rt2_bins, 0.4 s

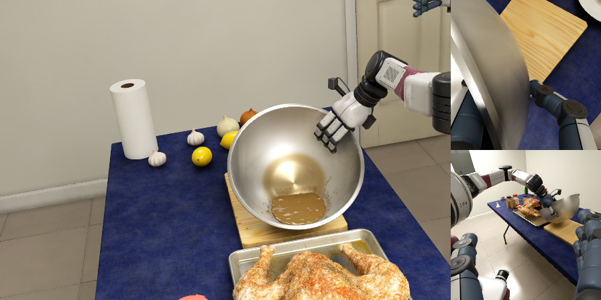R 486 -123 381, -20 98 -7, 98 20 0, 126, tips 0 -75 145, 23 74 147, 0 74 147, -23 74 147. L 569 384 182, 58 11 -81, -16 -96 -25, 0, tips 0 11 145, 23 -11 146, 0 -5 147, -23 -4 144. Camera -106 1523 858, 59 -67 -45, -78 -61 -13

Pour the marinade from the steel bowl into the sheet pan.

0 128 128 128 128 128 128 0 128 128 128 128 128 128 128 128 128 128 128 128 123 140 140 98 103 132 255 128 128 128 128 129 128 128 128 128 128 127 128
